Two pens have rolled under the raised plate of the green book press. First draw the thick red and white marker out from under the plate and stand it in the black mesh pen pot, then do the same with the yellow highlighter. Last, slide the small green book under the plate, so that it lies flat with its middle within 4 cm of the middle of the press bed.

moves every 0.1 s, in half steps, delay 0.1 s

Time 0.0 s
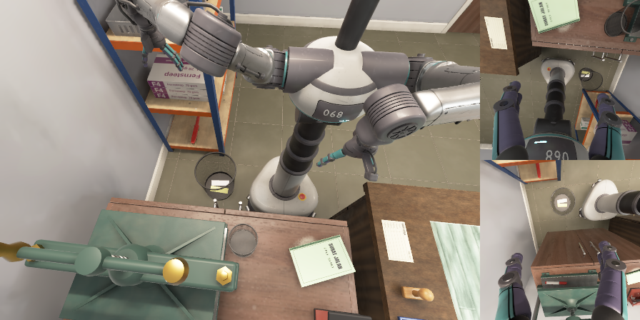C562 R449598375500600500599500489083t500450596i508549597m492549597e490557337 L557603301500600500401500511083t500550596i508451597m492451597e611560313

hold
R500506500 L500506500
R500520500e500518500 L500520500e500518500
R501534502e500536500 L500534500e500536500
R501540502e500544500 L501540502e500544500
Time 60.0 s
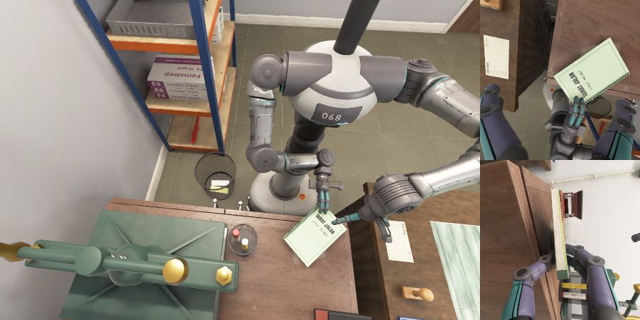C562 R564668294486514402498401486004t500493594i508508597m492508596e517648331 L578641279501599488400501499083t500566585i508435586m492435587e627585304

R501460502e501460502 L500460500e499460498
R500460500t500524482i500474483m500475484e501458502 L500460500e499460498
R498464501e502458503 L498464501e499462498
R498478501498500501500e502468503 L500478500e499472498
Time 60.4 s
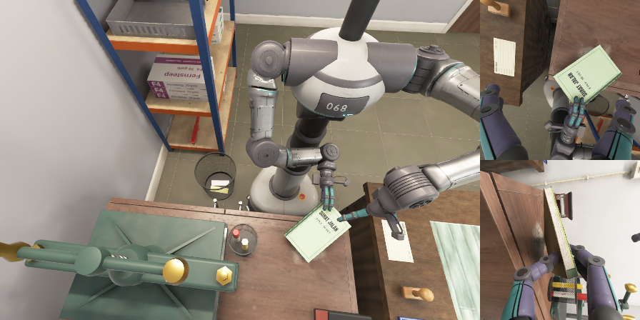C562 R564659294486514402498401486003t500495593i508509597m492509597e517639331 L578632279501599488400501499083t500566585i508435586m492435587e627576304

Rt500522485i500473481m500474482
hold
hold
hold
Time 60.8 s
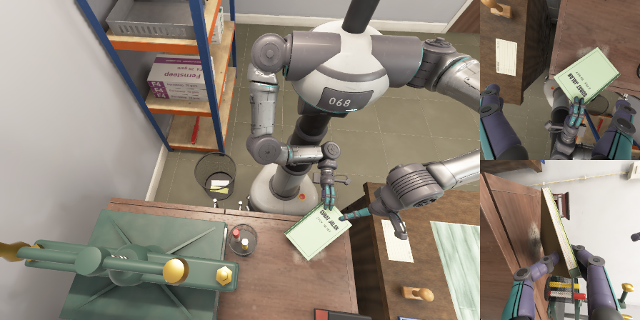C562 R564658294486514402498401486003t500495593i508510597m492509597e518635332 L578631279501599488400501499083t500566585i508435586m492435587e627572303

hold
R492496502494498501500t500521486i500472480m500473481
R482494505485494502500
R473492509476488502500e465502508
R466490512470486501500e455506514
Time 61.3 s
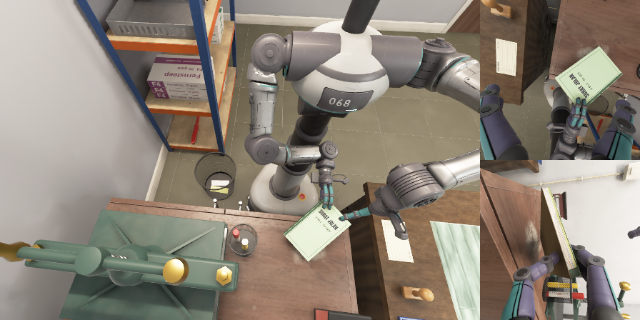C562 R563657294488509401499400491003t500495593i508509597m492509597e516634331 L578630278501599488400501499083t500566585i508435586m492435587e627572303

R462488514467484503500e454502512 L499498503
R463488512467484503500t500520488e458498510
R468490509473488501500e466498512
R477494508479492500500e476500511 L500500500
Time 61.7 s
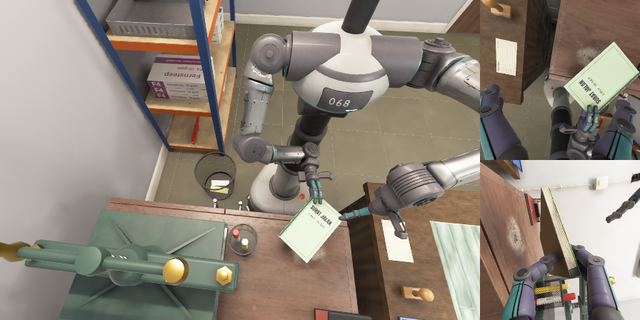C562 R555654297500487401500401513003t500495593i508509597m492509597e506635334 L578630279501599488400501499083t500566585i508435586m492435587e627572304

R489496504e488500507
hold
hold
hold
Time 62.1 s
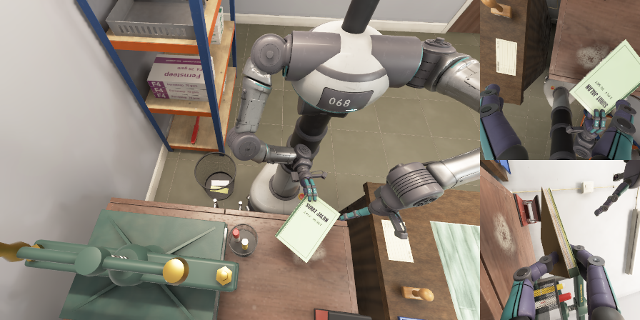C562 R552654298503478403499402522003t500495593i508509597m492509597e503635336 L578630279501599488400501499083t500566585i508435586m492435587e627572304

hold
Ri500472479m500473480
R500500500498500501500
R499500498
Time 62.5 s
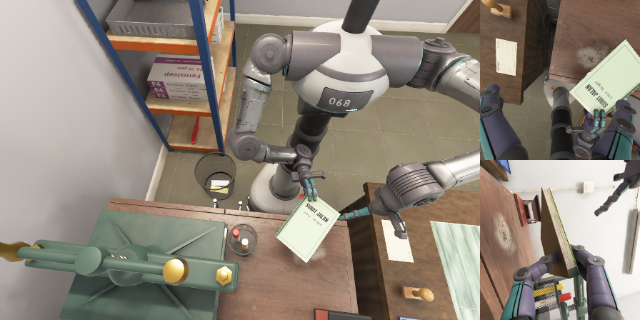C562 R552654298503478403499402522003t500495593i508509597m492509597e503635336 L578630279501599488400501499083t500566585i508435586m492435587e627572303

hold
R500498500
hold
R499500503
R487502514
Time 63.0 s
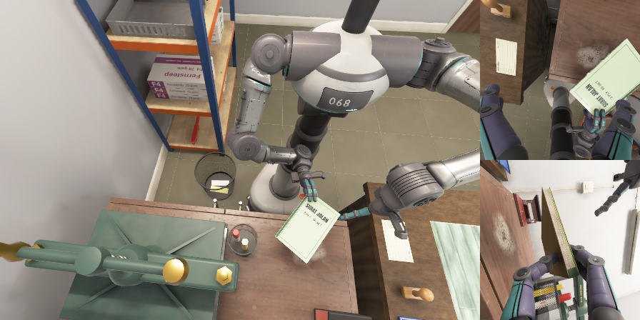C562 R552654297503477403499403523003t500495594i508509597m492509597e503635336 L578630279501599488400501499083t500566585i508435586m492435587e627572303

R470506528e470504524
R449510547e451508544
R432514563499498498500t500520489i500472478e438506558
R426516569e436500566
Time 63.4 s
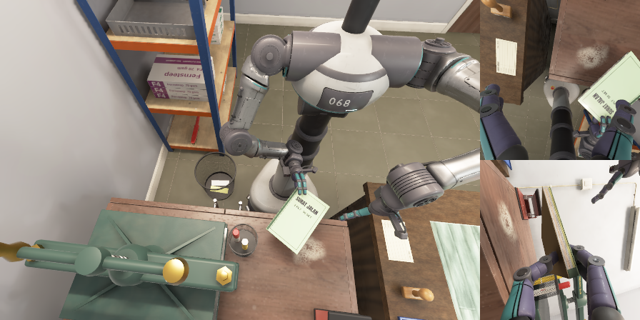C562 R544655305503478403499403522003t500494594i508509597m492509597e498636340 L578630279501599488400501499083t500566585i508435586m492435587e627572304

R424516568497498499500e441492566
R421516567t500522486e447484557
R419514564e449480556
R414512555496498500500t500525483i500475481m500477482e452474550
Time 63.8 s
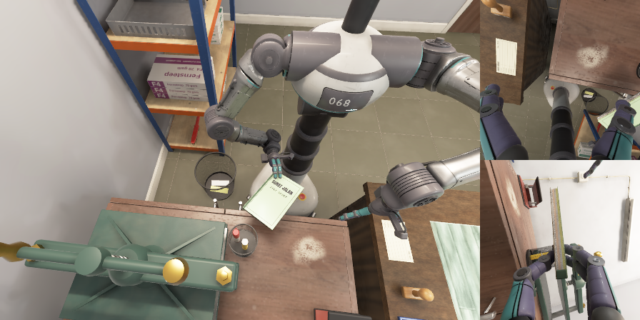C562 R528659319505477403498403523004t500492596i508507596m492507596e485634354 L578630279501599488400501499083t500566585i508435586m492435587e627572304

R408508545493498499500
R402506530493496499500
R400504517495496498500
R398502511495496498500
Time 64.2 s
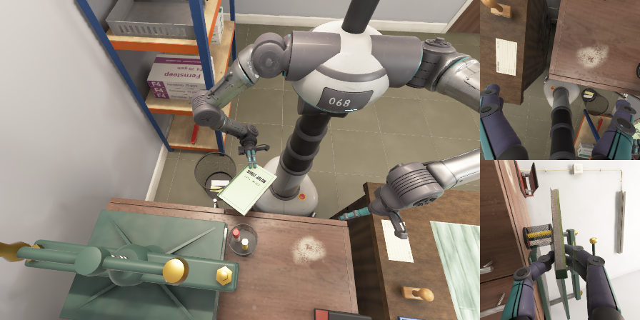C562 R508661328507473404497404527004t500492595i508507596m492507596e475628362 L578630279501599488400501499083t500566585i508435586m492435587e627572304

R402500509493496499500
R419500507496496500500
R443500505497496499500
R470500501497498499500
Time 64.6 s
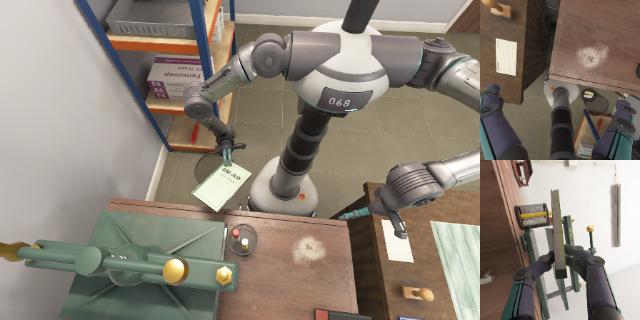C562 R489661330510470405496405530004t500492595i508507596m492507596e470621364 L578630279501599488400501499083t500566585i508435586m492435587e627572304

hold
R500498500
hold
hold
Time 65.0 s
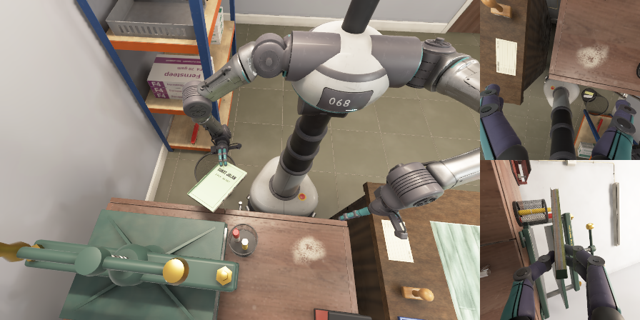C562 R487661330511469405495405530004t500492595i508507596m492507596e469620364 L578630279501599488400501499083t500566585i508435586m492435587e627572304

R500498496507500501500
R500496491515500503500
R497492486525500504500e476460511
R493492479531498506500e474450515
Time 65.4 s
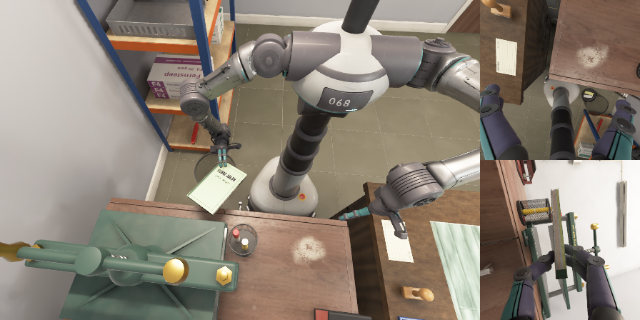C562 R487661328511477403496403523004t500492595i508507596m492507596e468618364 L578630279501599488400501499083t500566585i508435586m492435587e627572304

R479494463527498503500
R466498448520498503500m500477483
R456502438513500502500
R451504433508500502500
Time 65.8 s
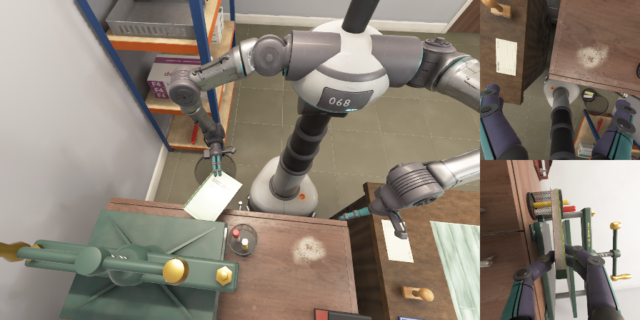C562 R482660321512494401498400506004t500492595i508507596m492507596e463609366 L578630279501599488400501499083t500566585i508435586m492435587e627572303

R450506432
R448506433503500501500
R448506433505500502500
R452508435507500501500
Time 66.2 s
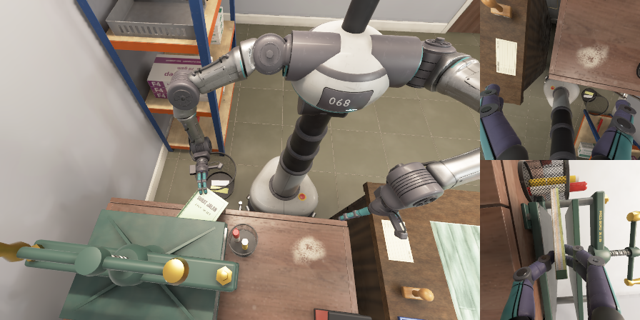C562 R470662305512499401499400501004t500492595i508507596m492507596e463608362 L578630279501599488400501499083t500566585i508435586m492435587e627572303

R460512445510500501500
R467516454515500503500
R473516465518500504500
R478516473520500503500t500520488i500480487m500482489
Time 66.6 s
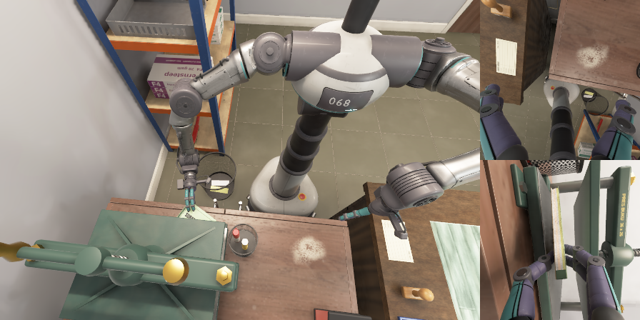C562 R462665293512508401501400492004t500492595i508507596m492507596e465610356 L578630279501599488400501499083t500566585i508435586m492435587e627572303

R484518479517500502500t500507497i500493497m500493497
R488516484515500503500t500500499i500501500m500501500
R494508490t500500499
Rt500501499i500502500m500501500
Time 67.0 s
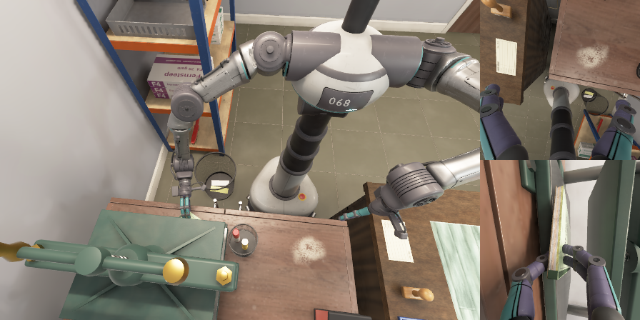C562 R459668289512520403503402480007t500489596i508508596m492507596e466610353 L578630279501599488400501499083t500566585i508435586m492435587e627572303

Rt500501499m500501500
Rt500499500i500503500m500503500
Rt500494500i500507501m500507501
Rt500492500i500508501m500509501
Rt500492500i500507501
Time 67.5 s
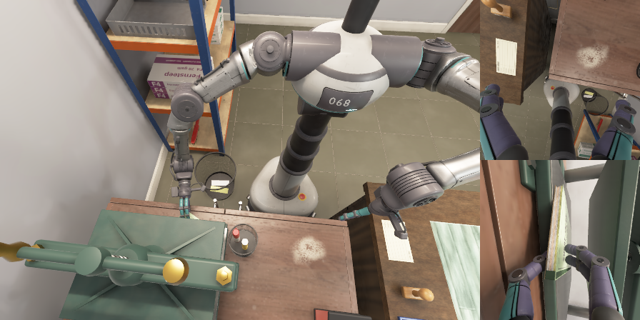C562 R459668289512521403503402480016t500485596i508512596m492512596e466610352 L578630279501599488400501499083t500566585i508435586m492435587e627572303

Rt500496500
R501500502t500499500
R507500512t500501500e494498515
R515500523i500501500m500501500
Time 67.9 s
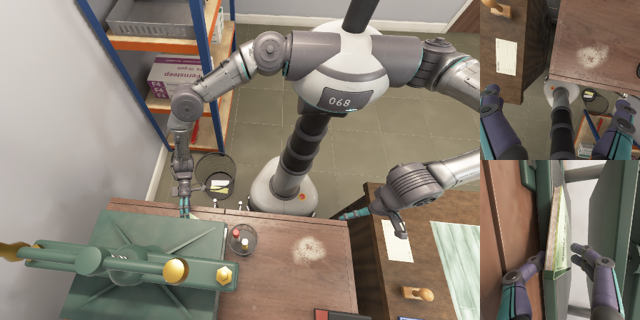C562 R459669289512521403503402480026t500480596i508517597m492517597e466610352 L578630279501599488400501499083t500566585i508435586m492435587e627572303

R525498532501500506500
R531496531503498514500
R525496516507496524500
R519496501506496531500
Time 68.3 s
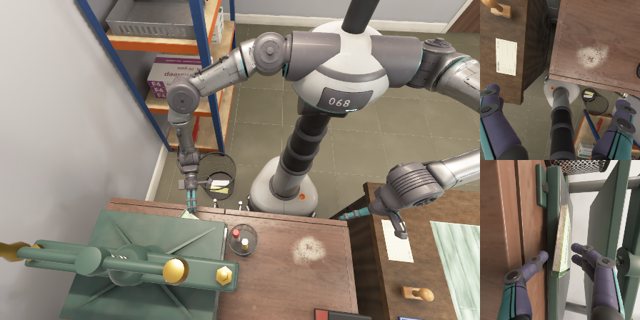C562 R463668295511522403507403478026t500481596i508518597m492518597e464608357 L578630279501599488400501499083t500566585i508435586m492435587e627572304

R517498493506496536500
R516498491507496537500
R516496491507496537500
R516496491506496536500
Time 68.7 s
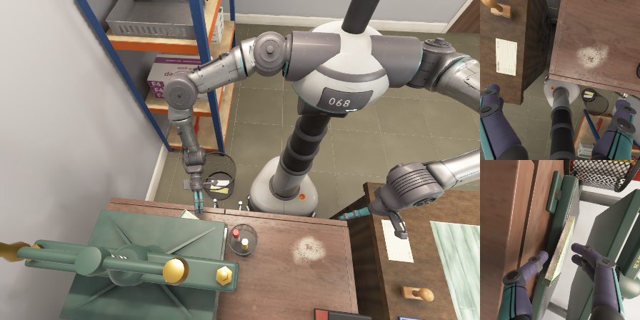C562 R467668294507531405535410473026t500481596i508518597m492518597e463605358 L578630279501599488400501499083t500566585i508435586m492435587e627572304

R516496491508494535500
R516496491509494536500
R517496490507496537500
R518496492507496537500
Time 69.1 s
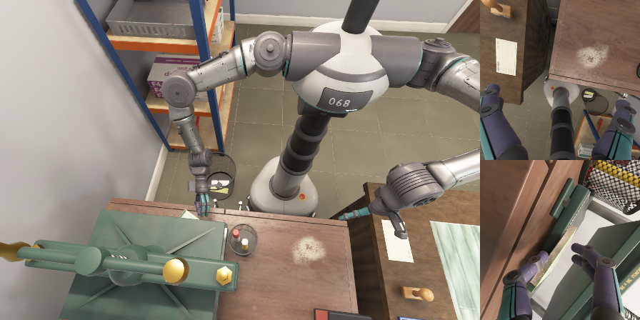C562 R471667292501537407558424470026t500481596i508518597m492518597e462603358 L578630279501599488400501499083t500566585i508435586m492435587e627572304

R517496493507496537500
R516498491507496537500
R516498491507494537500
R513498490508494535500e503504494
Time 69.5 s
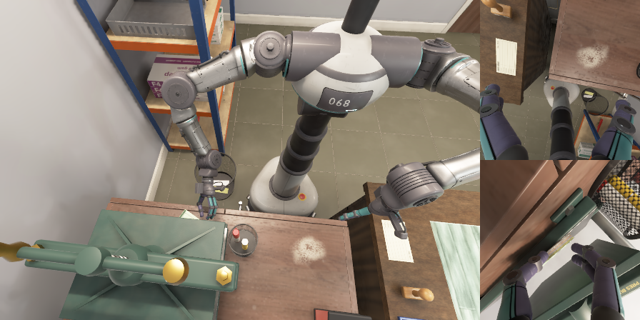C562 R474667290493541409576444469026t500481596i508518597m492518597e463603357 L578630279501599488400501499083t500566585i508435586m492435587e627572304

R500496479504498523500
R484498472502500512500
R475498468
R475500468
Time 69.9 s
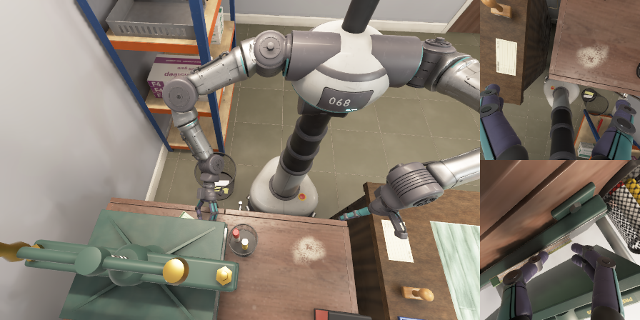C562 R473667286489543410584457468026t500481596i508518597m492518597e463604354 L578630279501599488400501499083t500566585i508435586m492435587e627572303

R474500471
R474498471
R474498471
R476500470
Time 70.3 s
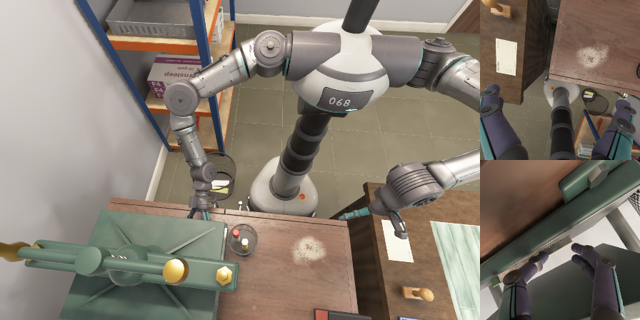C562 R467667279489543410584457468026t500481596i508518597m492518597e465604351 L578630279501599488400501499083t500566585i508435586m492435587e627572303

R477500472
R480500477
R489498485
hold
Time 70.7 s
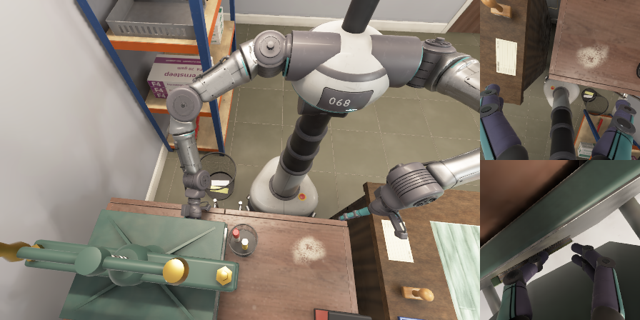C562 R463667274489543410584457468026t500481596i508518597m492518597e466605348 L578630279501599488400501499083t500566585i508435586m492435587e627572303

R500500500
hold
hold
R503496521
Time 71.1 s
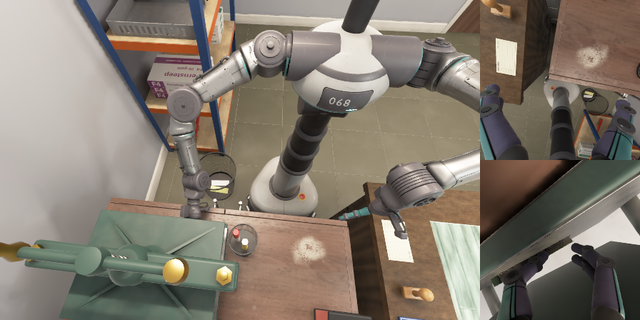C562 R463667273489543410584456468026t500481596i508518597m492518597e466606347 L578630279501599488400501499083t500566585i508435586m492435587e627572303

R505490545t500498500i500502500m500502500
R507482574t500495500i500505500m500505500
R510476591t500492500i500509500m500509500
R510466600t500489500i500511500m500511500
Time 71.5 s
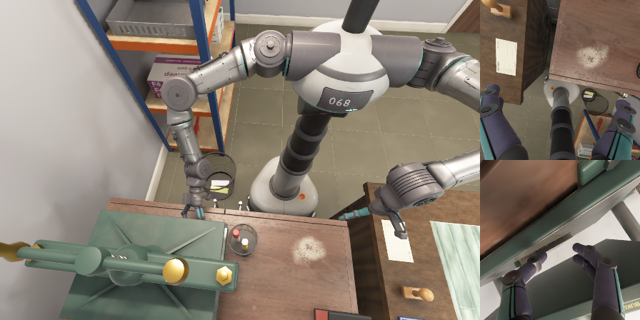C562 R464664285489543410584457468031t500478596i508521597m492521597e463602354 L578630279501599488400501499083t500566585i508435586m492435587e627572303

R512458599t500488500i500512500m500512500
R511462581t500490500i500510500m500510500
R507472558
R503484530
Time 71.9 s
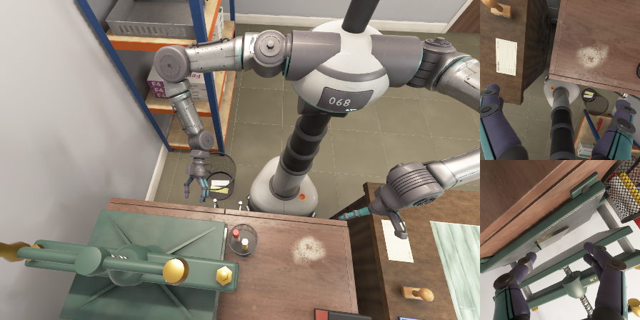C562 R466657303488543410584457468056t500466596i508533597m492533597e460594370 L578630279501599488400501499083t500566585i508435586m492435587e627572303

hold
hold
hold
hold
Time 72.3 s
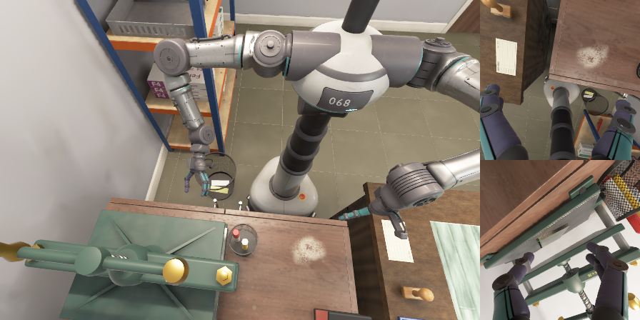C562 R466655306489543410584456468060t500464596i508535597m492535597e460592374 L578630279501599488400501499083t500566585i508435586m492435587e627572303

hold
hold
hold
hold
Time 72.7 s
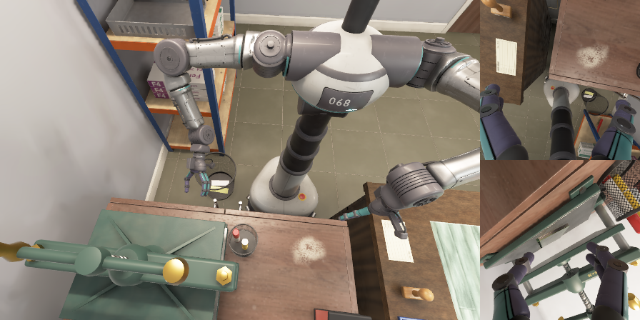C562 R466655306489543410584456468060t500464596i508535597m492535597e460592374 L578630279501599488400501499083t500566585i508435586m492435587e627572303

hold
hold
hold
hold
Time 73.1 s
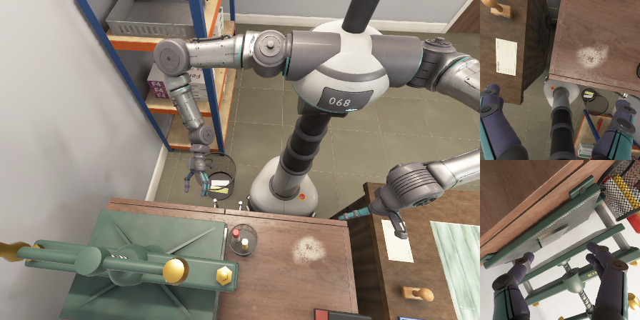C562 R466655306489543410584456468060t500464596i508535597m492535597e460592374 L578630279501599488400501499083t500566585i508435586m492435587e627572303

done
